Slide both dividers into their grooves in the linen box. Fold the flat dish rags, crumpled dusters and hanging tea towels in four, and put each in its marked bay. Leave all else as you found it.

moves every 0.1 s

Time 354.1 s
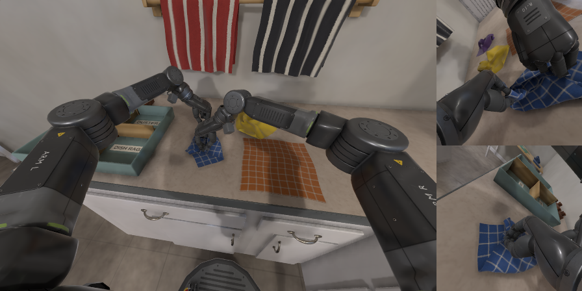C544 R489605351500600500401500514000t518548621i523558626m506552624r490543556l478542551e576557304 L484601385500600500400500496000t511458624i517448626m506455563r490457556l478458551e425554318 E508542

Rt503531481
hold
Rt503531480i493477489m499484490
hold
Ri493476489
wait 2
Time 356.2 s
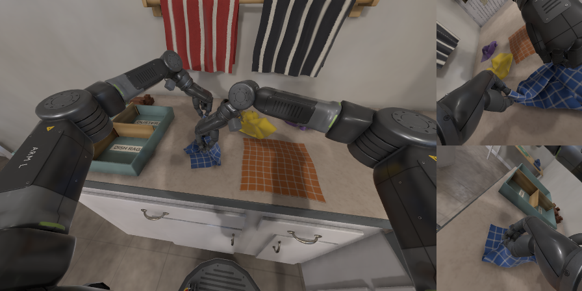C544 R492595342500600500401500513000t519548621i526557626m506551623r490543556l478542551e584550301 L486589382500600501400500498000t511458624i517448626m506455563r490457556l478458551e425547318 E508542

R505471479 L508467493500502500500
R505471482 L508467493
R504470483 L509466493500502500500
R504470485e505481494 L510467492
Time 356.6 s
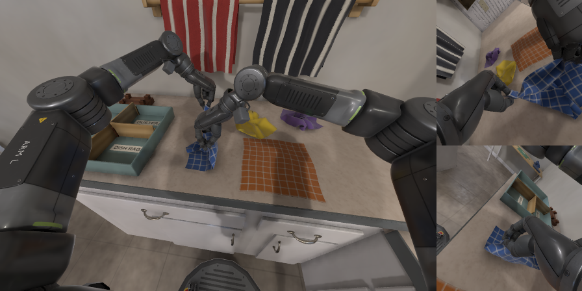C544 R494583334500600500401500513000t519548621i526557626m506551623r490543556l478542551e587544299 L489575380500600501400500501000t511458624i517448626m506455563r490457556l478458551e428541318 E508542

R504469485 L510467492500501500500
R504469486 L511467492500501500500
R503468486 L512467492500502500500
R503467488 L513467492
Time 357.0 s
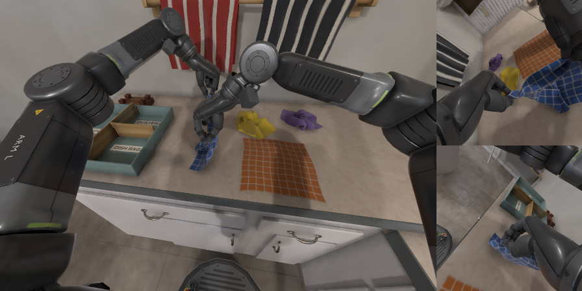C544 R495571329500600500401500513000t519548621i526557626m506551623r490543556l478542551e589537297 L493563378500600500400500502000t511458624i517448626m506455563r490457556l478458551e432535317 E508542

R503466489 L514467492500501500500
R502466490 L514467492500501500500
R502467491e497482495 L515468492500502500500e526481495
R501469492e496482495 L515470491
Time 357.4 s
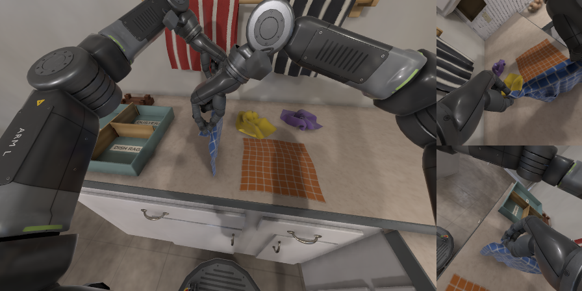C544 R495558325500600500401500513000t519548621i526557626m506551623r490543556l478542551e588531295 L498550375501600500400501504000t511458624i517448626m506455563r490457556l478458551e440529316 E508542

R501473494 L513474492
R501477495 L510479494500501500500
R500485497 L507486496
R500492498
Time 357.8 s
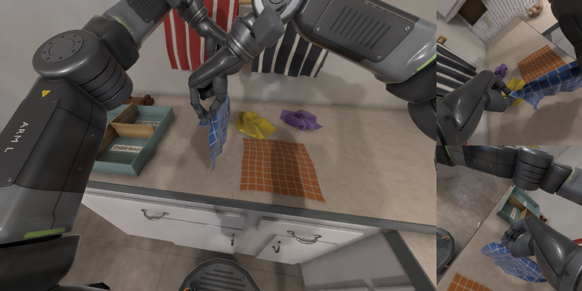C544 R496550324500600500401500513000t519548621i526557626m506551623r490543556l478542551e587526294 L502542373501600500400501506000t511458624i517448626m506455563r490457556l478458551e448524315 E508542

hold
hold
hold
hold
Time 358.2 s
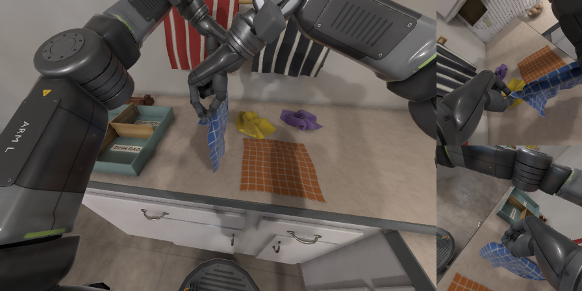C544 R496549324500600500401500513000t519548621i526557626m506551623r490543556l478542551e587526294 L503542373501600500400501506000t511458624i517448626m506455563r490457556l478458551e448524314 E508542

hold
hold
hold
hold
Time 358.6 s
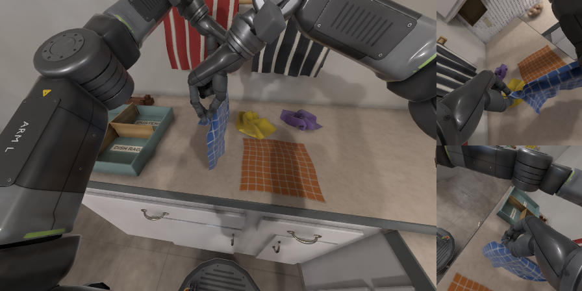C544 R496549324500600500401500513000t519548621i526557626m506551623r490543556l478542551e587526294 L503542373501600500400501506000t511458624i517448626m506455563r490457556l478458551e448524314 E508542

hold
hold
hold
hold
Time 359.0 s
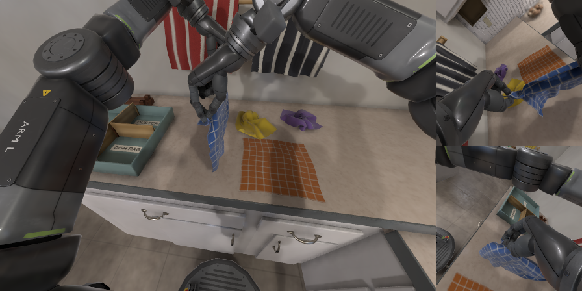C544 R496549324500600500401500513000t519548621i526557626m506551623r490543556l478542551e587526294 L503542373501600500400501506000t511458624i517448626m506455563r490457556l478458551e448524314 E508542

hold
hold
hold
hold
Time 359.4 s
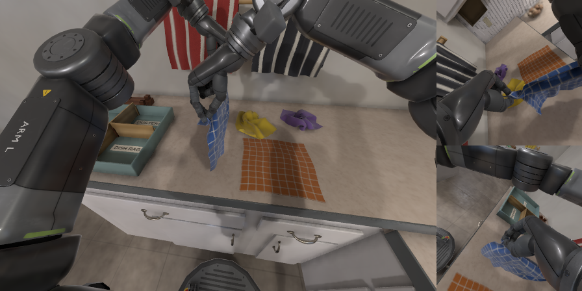C544 R496549324500600500401500513000t519548621i526557626m506551623r490543556l478542551e587526294 L503542373501600500400501506000t511458624i517448626m506455563r490457556l478458551e448524314 E508542

hold
hold
hold
hold
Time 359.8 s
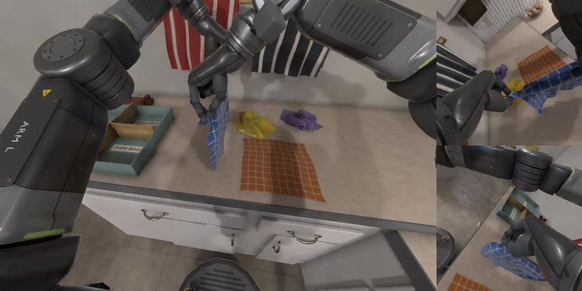C544 R496549324500600500401500513000t519548621i526557626m506551623r490543556l478542551e587526294 L503542373501600500400501506000t511458624i517448626m506455563r490457556l478458551e448524314 E508542

hold
hold
hold
hold
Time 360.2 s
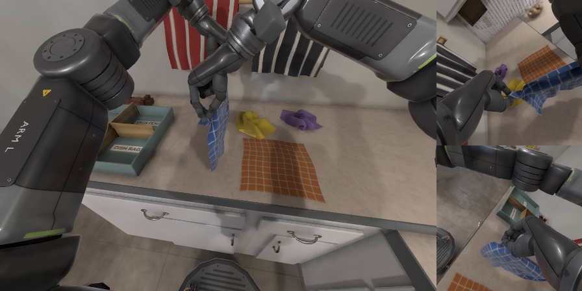C544 R496549324500600500401500513000t519548621i526557626m506551623r490543556l478542551e587526294 L503542373501600500400501506000t511458624i517448626m506455563r490457556l478458551e448524314 E508542

hold
hold
hold
hold
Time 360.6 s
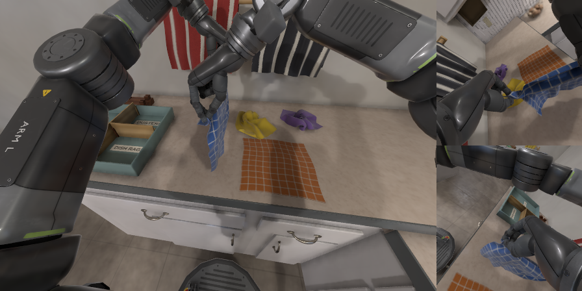C544 R496549324500600500401500513000t519548621i526557626m506551623r490543556l478542551e587526294 L503542373501600500400501506000t511458624i517448626m506455563r490457556l478458551e448524314 E508542

hold
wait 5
R504501498 L504500498
R509503497 L509502497500499500500
R517507496 L517505496500497501500
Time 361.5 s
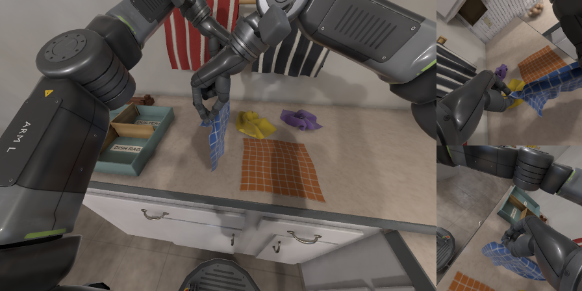C544 R498550323500600500401500513000t519548621i526557626m506551623r490543556l478542551e589527293 L505543373500600500400500505000t511458624i517448626m506455563r490457556l478458551e449524314 E508542

R523509495 L523508495500496501500
R526511495 L526509495500496500500
R526511494500501499500e523508490 L526509495500496500500
R526511494e523506488 L526508495501496500500
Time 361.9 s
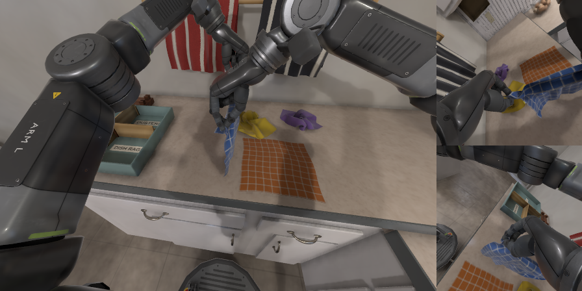C544 R507555322500600500401500514000t519548621i526557626m506551623r490543556l478542551e597531290 L514547372500600500400500499000t511458624i517448626m506455563r490457556l478458551e450525315 E508542

R525511494 L525509495501496500500
R525511494 L525508495500497500500
R524510494 L524508496500497500500
R520508496 L520506497500497500500
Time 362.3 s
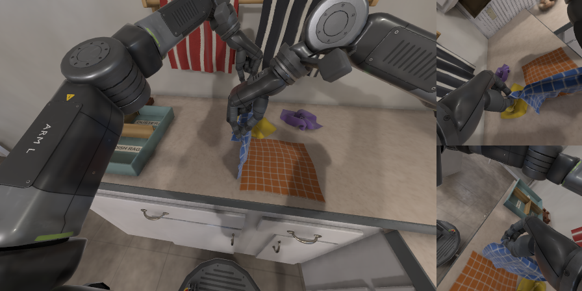C544 R517559320500600500401500514000t519548621i526557626m506551623r490543556l478542551e605534286 L524550371499600500400499495000t511458624i517448626m506455563r490457556l478458551e455527315 E508542

R515506497 L514505497
R507503498 L507502497500499499500
hold
hold
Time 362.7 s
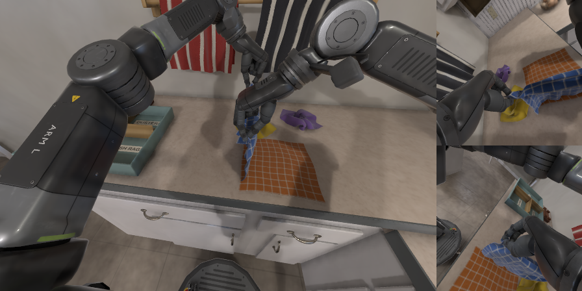C544 R520561319500600500401500514000t519548621i526557626m506551623r490543556l478542551e608536284 L527551370500600500400500493000t511458624i517448626m506455563r490457556l478458551e457527315 E508542

hold
hold
hold
hold
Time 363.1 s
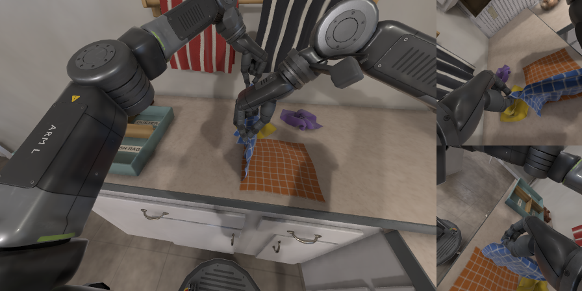C544 R520561319500600500401500514000t519548621i526557626m506551623r490543556l478542551e608536284 L527551370500600500400500493000t511458624i517448626m506455563r490457556l478458551e456527315 E508542

hold
R498499498 L498499499
R497499498 L497499499
hold
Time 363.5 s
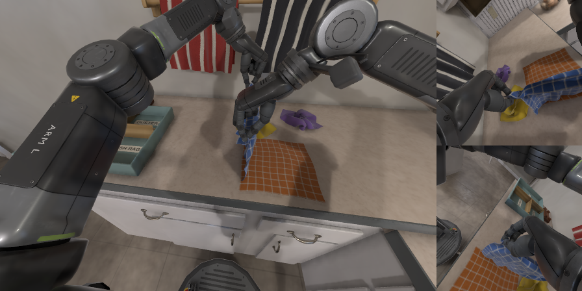C544 R520561319501600500401501514000t519548621i526557626m506551623r490543556l478542551e608536284 L526551370500600500400500493000t511458624i517448626m506455563r490457556l478458551e456527315 E508542

hold
hold
hold
hold
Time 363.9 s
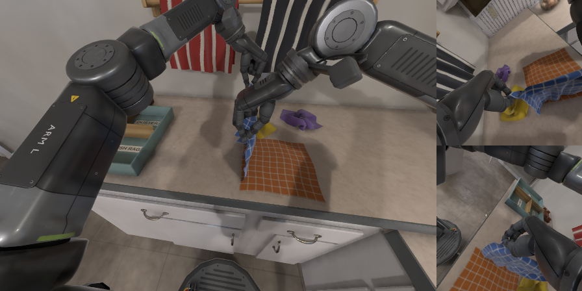C544 R519561319501600500401500514000t519548621i526557626m506551623r490543556l478542551e608536284 L526551370500600500400500493000t511458624i517448626m506455563r490457556l478458551e456527315 E508542

R479505503500500501500 L478504501500501500500e480500502
R459511506 L456510505500503500500e460504503
R444516508 L439515508500504500500e451508505
R442516507 L437518508500505500500e454513503
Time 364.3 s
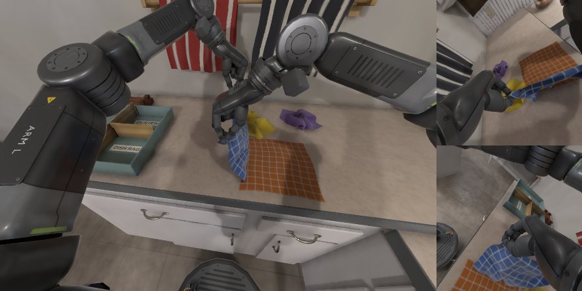C544 R504565322500600500401500514000t519548621i526557626m506551623r490543556l478542551e599535290 L510556372500600500400500497000t511458624i517448626m506455563r490457556l478458551e444529316 E508542

R445519506 L441520506500505500500e458516502
R450519505 L447522505500505500500e463515500
R458519504 L455522504500506500500
R467517503e471504512 L464520503500505500500
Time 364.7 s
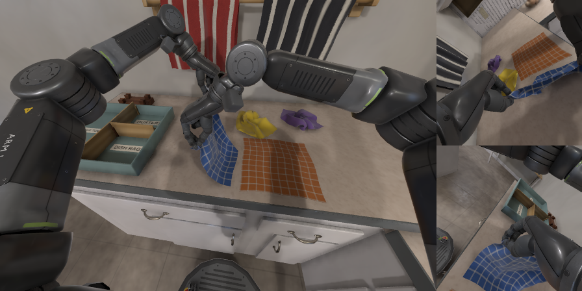C544 R486573324500600499401500514000t519548621i526557626m506551623r490543556l478542551e585536298 L491564375500600500400500504000t511458624i517448626m506455563r490457556l478458551e429534316 E508542

R481511502e484502506 L479512502
hold
L501499498500501501500
hold
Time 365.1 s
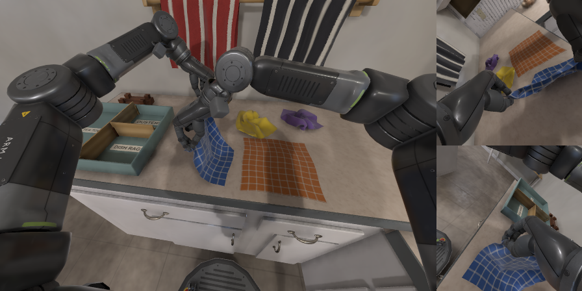C544 R483574325500600500401500514000t519548621i526557626m506551623r490543556l478542551e581536299 L487566375500600500400500507000t511458624i517448626m506455563r490457556l478458551e426536316 E508542

hold
hold
hold
hold
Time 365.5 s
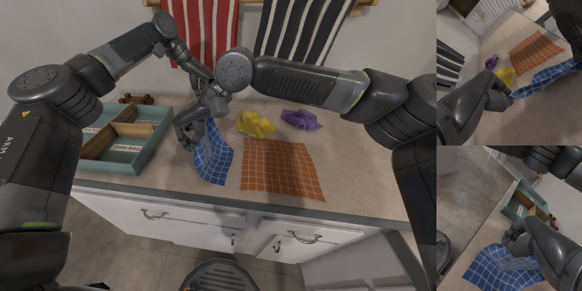C544 R483574325500600500401500514000t519548621i526557626m506551623r490543556l478542551e581536299 L487566375500600500400500507000t511458624i517448626m506455563r490457556l478458551e426536316 E508542

R502499498 L502499499
L503499499
hold
hold
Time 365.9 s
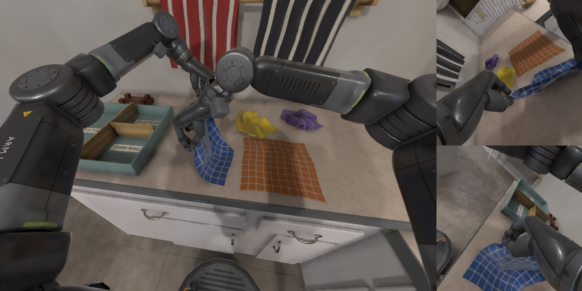C544 R483574324500600500401500514000t519548621i526557626m506551623r490543556l478542551e581536299 L487566375500600500400500507000t511458624i517448626m506455563r490457556l478458551e426536316 E508542

hold
R503493498 L504493498
R507487498 L509486498
R511479497 L515478497500499500500
R516476496 L519474496
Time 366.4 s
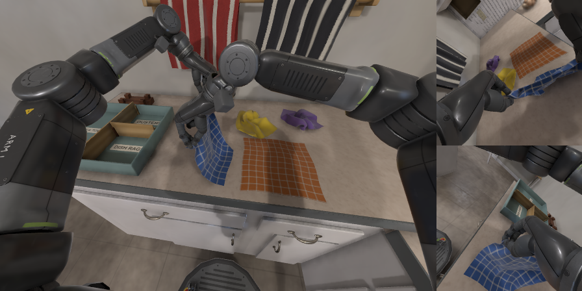C544 R485571324500600500401500514000t519548621i526557626m506551623r490543556l478542551e582534298 L490562375500600500400500506000t511458624i517448626m506455563r490457556l478458551e430534316 E508542

R519473494 L523472496500499500500
R522474494 L525473496500499500500
R523476494e516490490 L527476495500499500500
R525481494 L528480495500498500500
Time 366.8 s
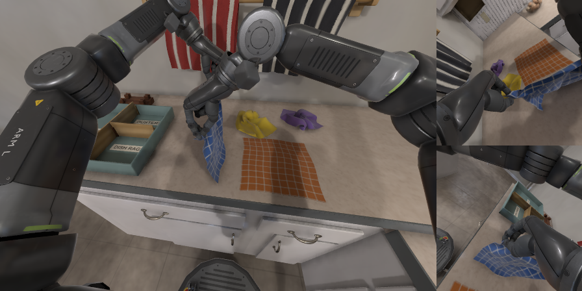C544 R493561323500600500401500514000t519548621i526557626m506551623r490543556l478542551e588531295 L499552374500600500400500505000t511458624i517448626m506455563r490457556l478458551e439529316 E508542

R527484493 L530484494
R528488493 L531487494
R531490493 L533490494501499500500
R533491493 L534491494501498500500
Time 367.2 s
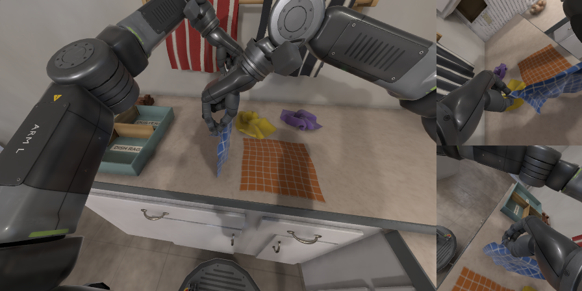C544 R503557321499600500401499514000t519548621i526557626m506551623r490543556l478542551e596531291 L511548373500600500400500503000t511458624i517448626m506455563r490457556l478458551e450527316 E508542

R533493492 L533493494
R532494492e523501484 L531494494500498500500
R526496493e519501486 L526496495
R520497495 L520497495
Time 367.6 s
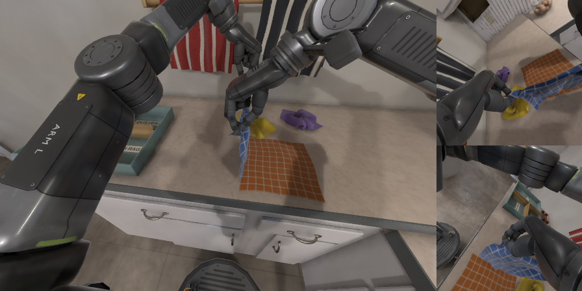C544 R515554318499600500401499514000t519548621i526557626m506551623r490543556l478542551e605532285 L523546371500600500400500500000t511458624i517448626m506455563r490457556l478458551e463526313 E508542

R511499496 L510499497
L502499498
hold
hold
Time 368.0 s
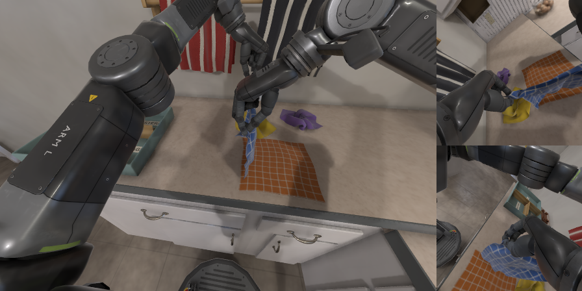C544 R519554317499600500401499514000t519548621i526557626m506551623r490543556l478542551e607533284 L526545371500600500400500500000t511458624i517448626m506455563r490457556l478458551e467526312 E508542

R498499499500500499500
hold
hold
hold
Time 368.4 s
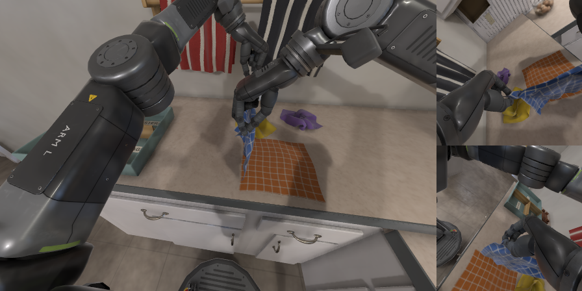C544 R519554317500600500401500514000t519548621i526557626m506551623r490543556l478542551e607533284 L526545371500600500400500500000t511458624i517448626m506455563r490457556l478458551e467525312 E508542

hold
hold
hold
R498499499 L497500498
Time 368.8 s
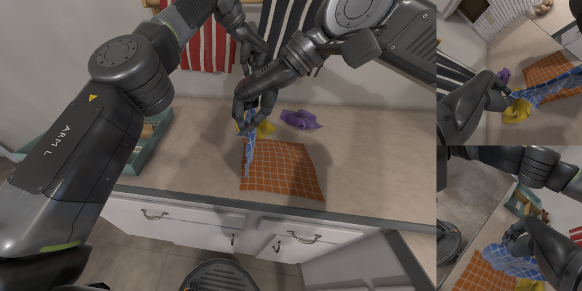C544 R519554317500600500401500514000t519548621i526557626m506551623r490543556l478542551e607532284 L526545371500600500400500500000t511458624i517448626m506455563r490457556l478458551e467525312 E508542

hold
hold
R498499499
hold
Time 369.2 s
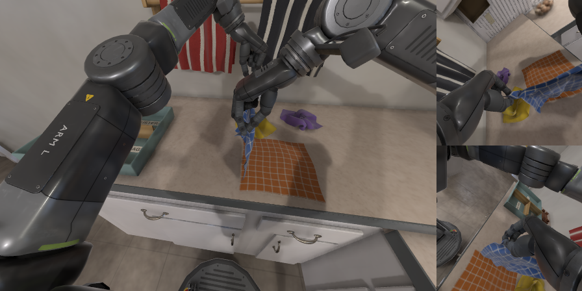C544 R518554318500600500401500514000t519548621i526557626m506551623r490543556l478542551e607532284 L525546371500600500400500500000t511458624i517448626m506455563r490457556l478458551e466526313 E508542

hold
hold
hold
hold
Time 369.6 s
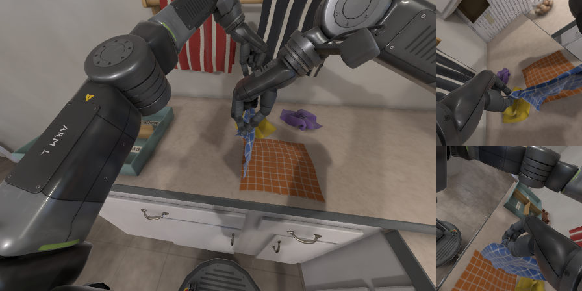C544 R518554318500600500401500514000t519548621i526557626m506551623r490543556l478542551e607532284 L526546371500600500400500500000t511458624i517448626m506455563r490457556l478458551e466526313 E508542

hold
hold
hold
hold
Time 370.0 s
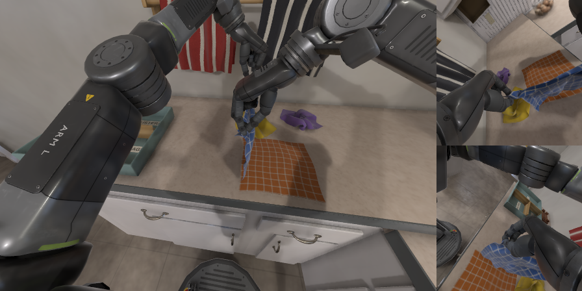C544 R518554318500600500401500514000t519548621i526557626m506551623r490543556l478542551e607532284 L526546371500600500400500500000t511458624i517448626m506455563r490457556l478458551e466526313 E508542

hold
hold
hold
hold
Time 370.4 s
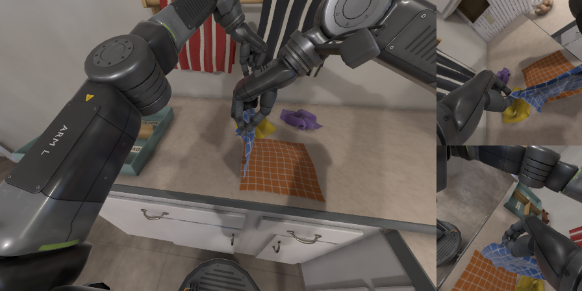C544 R518554318500600500401500514000t519548621i526557626m506551623r490543556l478542551e607532284 L526546371500600500400500500000t511458624i517448626m506455563r490457556l478458551e466526313 E508542

hold
hold
hold
hold
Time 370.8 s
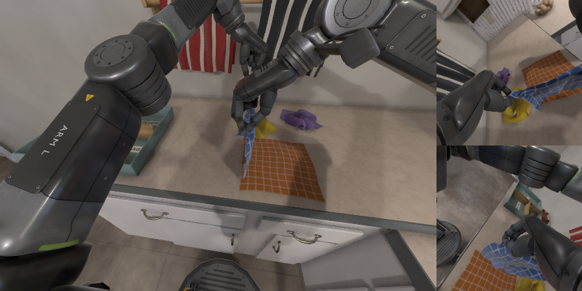C544 R518554318500600500401500514000t519548621i526557626m506551623r490543556l478542551e607532284 L526546371500600500400500500000t511458624i517448626m506455563r490457556l478458551e466526313 E508542

hold
hold
hold
hold
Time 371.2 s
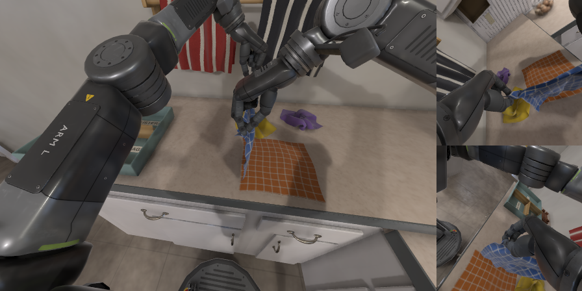C544 R518554318500600500401500514000t519548621i526557626m506551623r490543556l478542551e607532284 L526546371500600500400500500000t511458624i517448626m506455563r490457556l478458551e466526313 E508542

hold
hold
hold
hold
hold
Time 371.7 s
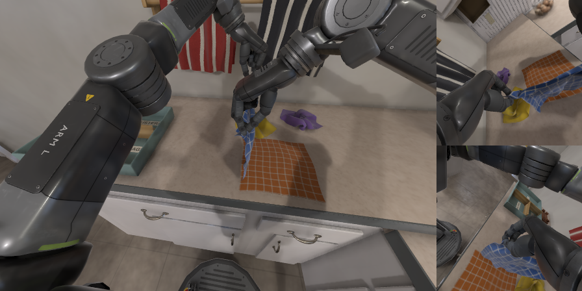C544 R518554318500600500401500514000t519548621i526557626m506551623r490543556l478542551e607532284 L526546371500600500400500500000t511458624i517448626m506455563r490457556l478458551e466526313 E508542

hold
hold
hold
hold
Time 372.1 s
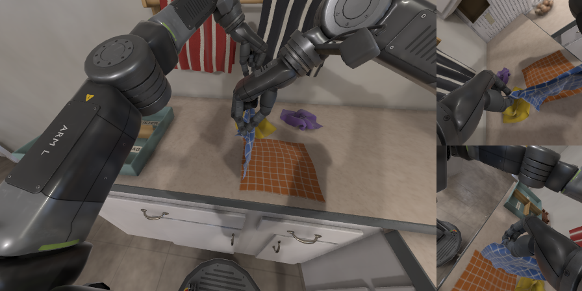C544 R518554318500600500401500514000t519548621i526557626m506551623r490543556l478542551e607532284 L526546371500600500400500500000t511458624i517448626m506455563r490457556l478458551e466526313 E508542

hold
hold
L499501498
R499501498 L499504499
R499502498 L498509499500501500500
